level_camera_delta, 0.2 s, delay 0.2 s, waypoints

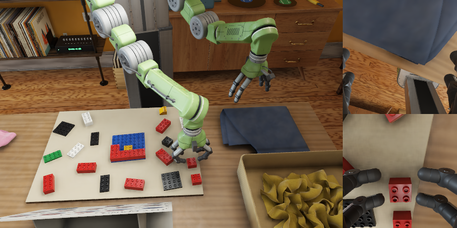R 50 792 570, -1 100 1, 99 0 15, 42, tips 18 -29 131, 18 29 131, -18 28 130, -18 -28 131. L 290 681 803, -1 100 0, -90 0 -43, 126, tips 18 74 147, 18 -74 147, -18 -74 147, -18 74 147. Base. Camera 824, -2 71 71, 100 2 0

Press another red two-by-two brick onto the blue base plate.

R501507501500500500501t500500501i500500500m500500500r500500500 L499500500500501499500 B500500500
